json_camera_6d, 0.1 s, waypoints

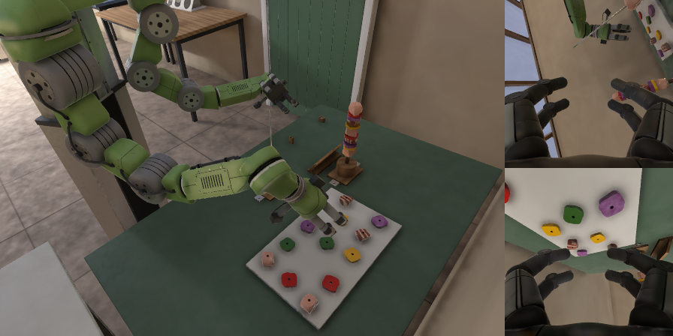R 184 107 737, 64 40 66, -36 -60 72, 48, tips 18 -32 131, 18 32 131, -18 31 130, -18 -31 130. L 93 -224 959, 14 39 -91, 66 65 38, 60, tips 18 38 139, 18 -38 138, -18 -38 138, -18 38 139. Base. Camera 670, -7 -76 -65
{"right": {"position": [0.184, 0.107, 0.737], "rotation": [-0.682, 0.693, 0.234, -0.361, -0.597, 0.717], "gripper": 0.048, "thumb": [0.018, -0.032, 0.131], "index": [0.018, 0.032, 0.131], "middle": [-0.018, 0.031, 0.130], "ring": [-0.018, -0.031, 0.130]}, "left": {"position": [0.093, -0.224, 0.959], "rotation": [-0.737, 0.654, 0.171, 0.662, 0.647, 0.379], "gripper": 0.060, "thumb": [0.018, 0.038, 0.139], "index": [0.018, -0.038, 0.138], "middle": [-0.018, -0.038, 0.138], "ring": [-0.018, 0.038, 0.139]}, "base": [0.000, 0.000, 0.000]}

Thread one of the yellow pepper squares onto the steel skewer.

{"right": {"position": [0.247, 0.147, 0.703], "rotation": [-0.633, 0.709, 0.310, -0.313, -0.601, 0.736], "gripper": 0.048, "thumb": [0.018, -0.032, 0.131], "index": [0.018, 0.032, 0.131], "middle": [-0.018, 0.032, 0.131], "ring": [-0.018, -0.030, 0.130]}, "left": {"position": [0.094, -0.224, 0.960], "rotation": [-0.743, 0.647, 0.172, 0.656, 0.654, 0.376], "gripper": 0.059, "thumb": [0.018, 0.038, 0.139], "index": [0.018, -0.038, 0.138], "middle": [-0.018, -0.038, 0.139], "ring": [-0.018, 0.038, 0.139]}, "base": [0.000, -0.001, 0.000]}
